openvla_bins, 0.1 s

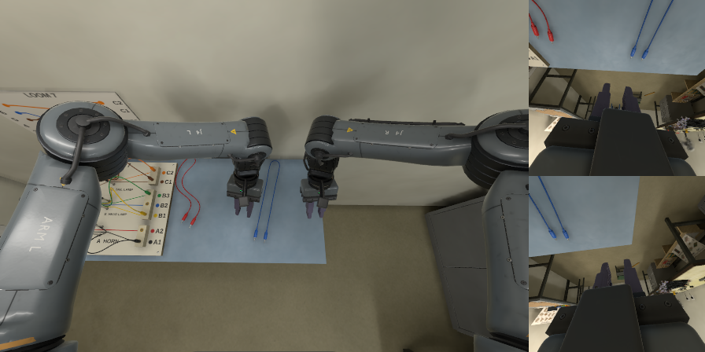R 157 114 684, 4 78 63, 100 -7 3, 26. L -64 109 686, -10 77 63, 98 19 -7, 25. Base. Head 0 69. Camera 860, 0 -36 -93

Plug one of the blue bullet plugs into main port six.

128 128 128 128 128 128 71 128 128 128 128 128 128 69 128 125 128 128 128
